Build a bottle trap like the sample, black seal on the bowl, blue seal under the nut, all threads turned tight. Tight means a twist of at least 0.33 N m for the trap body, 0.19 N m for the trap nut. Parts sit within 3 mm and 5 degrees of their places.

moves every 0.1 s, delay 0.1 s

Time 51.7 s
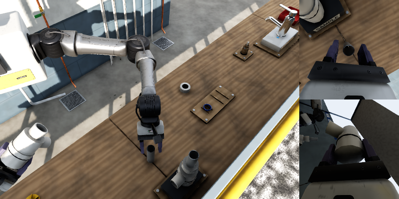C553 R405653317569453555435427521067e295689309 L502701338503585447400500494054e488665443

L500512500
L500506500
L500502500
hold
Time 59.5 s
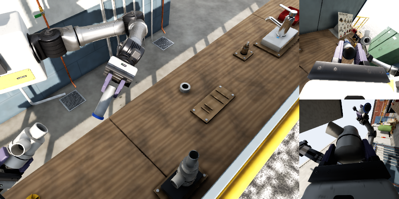C553 R406652316568453557542588523067e312713325 L463632355457504410415467540031e485655475

L445487477485526493500
L455494480488521495500e507504457
L467500484492514496500
L481502490496507498500
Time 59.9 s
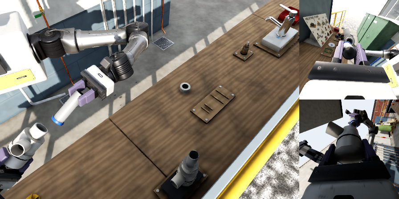C553 R406652316568454557542588523067e312713325 L444629347432494427429482568031e488656459

L491503494499503499500
hold
hold
L500500500
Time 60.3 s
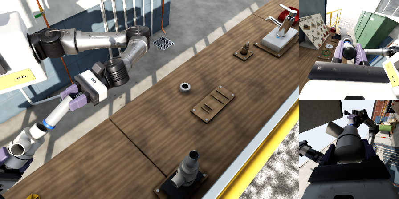C553 R406652316568454557542588523067e312713325 L440630345429494430432484571031e489657453

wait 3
L499499499
L498498498499500501500
L496497496
L494497495
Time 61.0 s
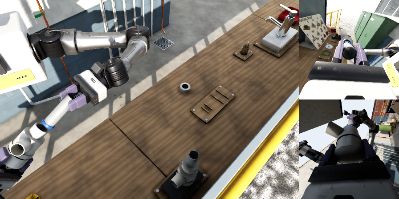C553 R406652316568454557542588523067e312713325 L440629344429493430432484571031e489657453

L494499495
R500500500501500500500 L495501495
R500500500507496505500 L496502496
R500500500515490512500 L497502498
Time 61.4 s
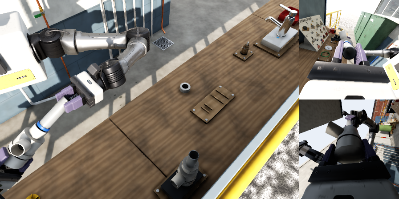C553 R406652316568453557541588523067e312713325 L437629342429493430432484571031e489657450

R500500500523484519500 L497503498
R501500501529480524500 L496503497
R501500502532478526500 L495503496
R502499503533478527500 L495503496
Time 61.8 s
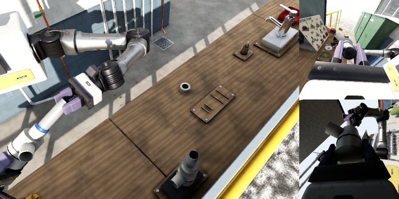C553 R406653315568453557509582557067e309711322 L437629341429493430431484571031e489657449

R502499503534478527500e487485488 L495503496
R501499503534478527500 L495503497
R501499503533478527500 L495503497
R501499503531479525500 L495503497
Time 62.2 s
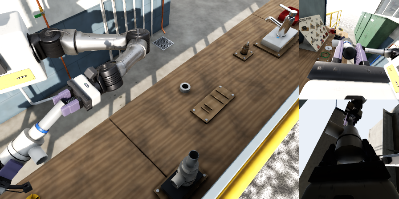C553 R405653316568453555459538583067e303705317 L435630340429493430431485571031e489657448

R501499502519487515500
R502498502507495505500
R502498502501499501500
hold
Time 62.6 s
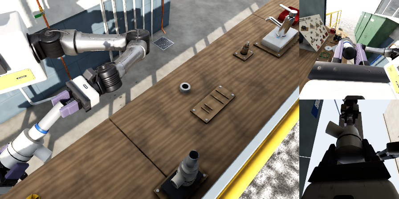C553 R405654316569453555438501578067e300701315 L435631340429493430431484571031e489658448

hold
L496502497
L494504495
L491506493
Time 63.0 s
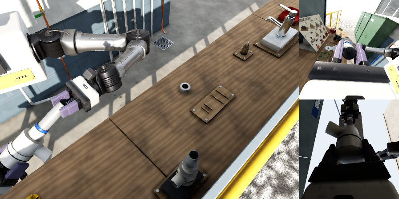C553 R405653316569453555438501578067e300701314 L435631340429493430431485571031e489658447

L489507492
L489507493
L491506494
L493504495
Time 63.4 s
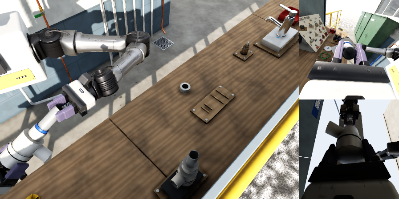C553 R405654316569453555438501578067e300701315 L431633337429493430431485571031e489658444

hold
L497502498
L500500501
L501498502
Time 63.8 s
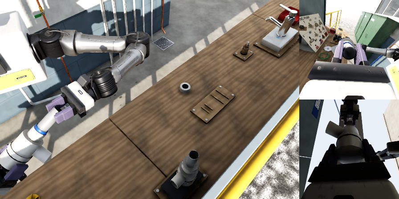C553 R405654315569453555438501578067e299701314 L431633337429493430431485571031e489659444

L502498502
L501499501
R501499501
L500500500
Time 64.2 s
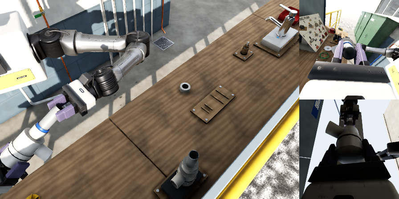C553 R406653316569453555438501578067e300701314 L432632337429493430432485571031e489658445

hold
L500500500500500500523
hold
hold
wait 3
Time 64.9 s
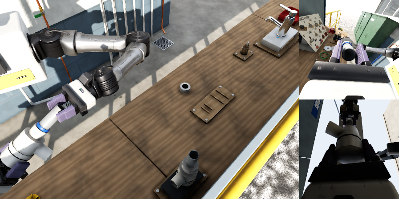C553 R406653316569453555438501578067e300701315 L432633338429493430432485571042e489658445

hold
hold
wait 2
L503498502
L507495506
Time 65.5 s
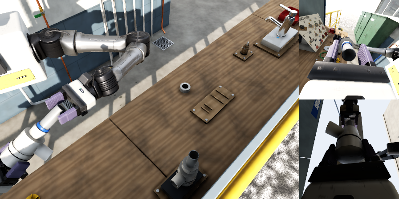C553 R406653316569453555438501578067e300701315 L432632338429493430432485571054e489658445

L513493511
L520493516501499499500
R500500500498501498500 L528497522502497499500
R500500500495503495500 L535502528503495498518
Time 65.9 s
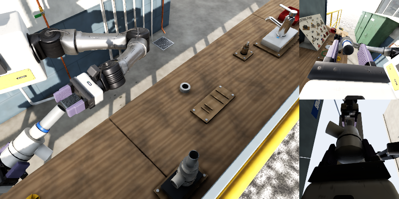C553 R406653316569453555438502578067e300701314 L439630343430494429431484570054e489658450

R501499500492505493500 L540511533505493497500
R501499500490507492500 L543519535506492496500
R500500500490508491500 L543525535506492496500
R500500500490507490500 L542529534506492496500
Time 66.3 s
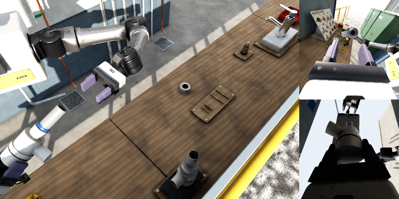C553 R406653316569453556446518582067e301702315 L457636358438503422423483561061e486657470

R500499500489507491500 L542531534506491495500
R501499499489507491500 L543532534506491495500e484496537
R500500499489507491500e503503502 L542533534506492496500e484499532
R500500500489508490500 L541533534506492496500
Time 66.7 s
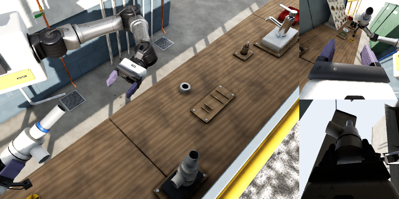C553 R406653316568453556459539583067e303705317 L476650373449514415414483549072e479655489

R500499500489508490500 L541533534507491495500
R501499500489507491500 L541534534507491495500
R500499499489507491500 L541533534506491496500
R500499500489507491500 L541534533506491496500
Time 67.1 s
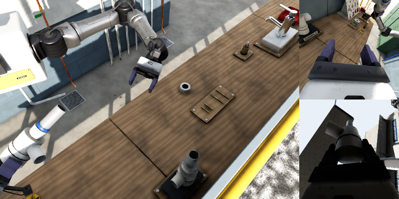C553 R406653316568453556476558578067e305707319 L494664389462525411408485535072e472653500

R500499500489508491500 L541535534507491496500
R501499500489508491500 L541535534507491495500
R500499500489507491500 L541534534506492495500
R500499499490507491500 L542534534506492496500e499505502
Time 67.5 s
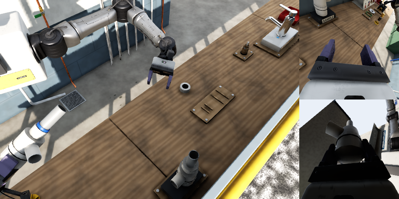C553 R406653316568453556493573568067e307709320 L512680404476536410403489521072e468652505

R500500499489507491500 L541534534506491496500
R500500500489507490500 L541534534506491495500
R500499500489507490500 L541534534507491496500
R500499500489508491500 L541533533507491496500
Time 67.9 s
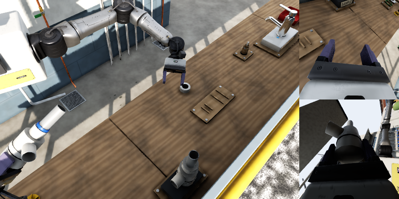C553 R406653316568453557511583555067e309711322 L530695420490545411401494508072e469654505

R501499500489508491500 L537529530506492496500
R500499500489507491500 L531524526505493496500
R500499500490507491500e502502501 L523517518503495497500
R500500500490507491500 L514511511502497499500
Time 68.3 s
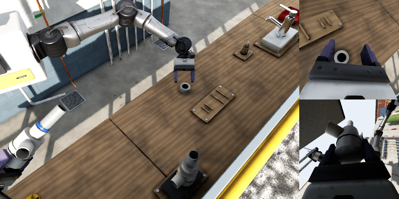C553 R406652316568454557529588538067e311712324 L545706433503552415400499497072e472655501

R500499499489507491500 L507506505
R500499500489507491500 L502502501501499499500
R500499500491506493500
R500499500494504495500e506505506
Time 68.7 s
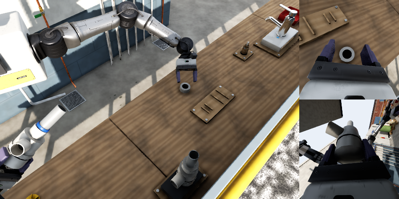C553 R406652316568454557544588519067e312713325 L548709434505553416400500495072e473657499

R499499500497502497500
R500500500
hold
hold
L500504499
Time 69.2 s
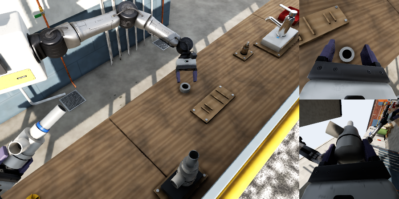C553 R406652316568454557547587514067e314714326 L548709434505553416400500494072e473657499

L500509499
L500517499
L500522498
L500521498
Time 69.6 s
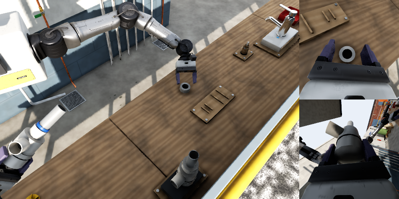C553 R406652316568454557547587515067e314714326 L548713434505553416400500494072e474657498

L500517499
L500511500
L500505500
L500502500
